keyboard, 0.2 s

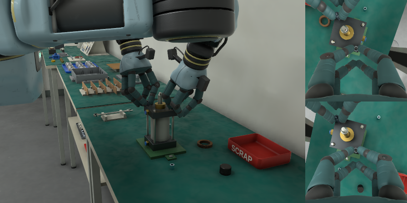R 63 236 715, -24 91 33, 81 -1 59, 4, tips 19 -11 130, 19 10 130, -19 5 129, -19 -6 129. L -27 236 774, 22 93 -29, -80 0 -60, 4, tips 19 10 130, 19 -11 131, -19 -5 129, -19 6 129. Base. Camera 359, 0 29 96, 100 1 0

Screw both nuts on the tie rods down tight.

R> a6 s2 e18 x4 index 0 2 1 middle 0 2 1 ring 0 -2 1 L> d5 w2 e18 x4 index 0 -2 1
